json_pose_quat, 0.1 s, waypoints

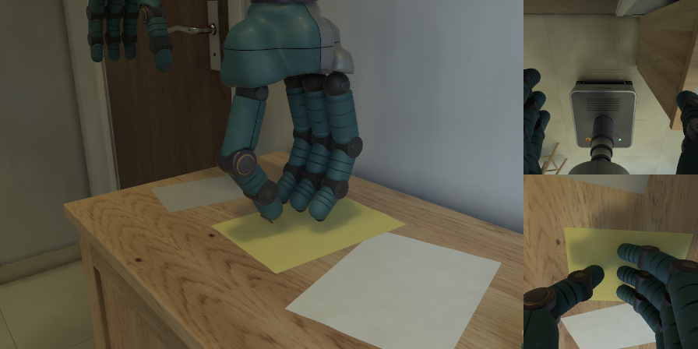R 622 -553 45, 1 0 -100, 100 0 1, 19, tips 0 -25 231, 37 22 234, 0 22 234, -37 22 234. L 650 -60 186, 0 0 -100, 0 -100 0, 202, tips 0 120 232, 37 -117 234, 0 -117 234, -37 -117 234. Camera 252 -995 279, 57 75 -34, 80 -61 -2
{"right": {"position": [0.622, -0.553, 0.045], "rotation": [0.005, 0.708, 0.707, 0.002], "gripper": 0.019, "thumb": [0.000, -0.025, 0.231], "index": [0.037, 0.022, 0.234], "middle": [0.000, 0.022, 0.234], "ring": [-0.037, 0.022, 0.234]}, "left": {"position": [0.650, -0.060, 0.186], "rotation": [0.001, -1.000, 0.000, 0.001], "gripper": 0.202, "thumb": [0.000, 0.120, 0.232], "index": [0.037, -0.117, 0.234], "middle": [0.000, -0.117, 0.234], "ring": [-0.037, -0.117, 0.234]}}

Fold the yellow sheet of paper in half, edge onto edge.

{"right": {"gripper": 0.015, "thumb": [0.000, -0.022, 0.230], "index": [0.037, 0.021, 0.234], "middle": [0.000, 0.021, 0.234], "ring": [-0.037, 0.021, 0.234]}, "left": {"rotation": [0.000, -1.000, 0.000, 0.001]}}
